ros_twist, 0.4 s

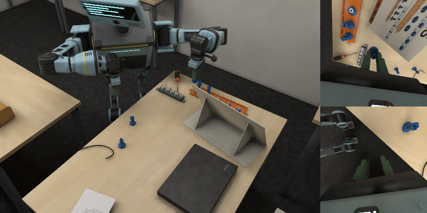R 385 -74 867, 0 0 -100, 99 12 0, 40. L 465 352 986, 0 -1 -100, 77 -63 0, 17. Base. Camera 1614 -23 1898, -72 12 -69, 16 99 0

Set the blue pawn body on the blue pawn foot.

right_twist: {linear: {x: 0.000, y: 0.000, z: 0.000}, angular: {x: 0.00, y: 0.00, z: 0.00}}
right_gripper: {position: 0.040}
left_twist: {linear: {x: 0.048, y: 0.204, z: -0.117}, angular: {x: 0.01, y: -0.01, z: 0.91}}
left_gripper: {position: 0.000}
cmd_vel: {linear: {x: 0.000, y: 0.000}, angular: {z: 0.000}}
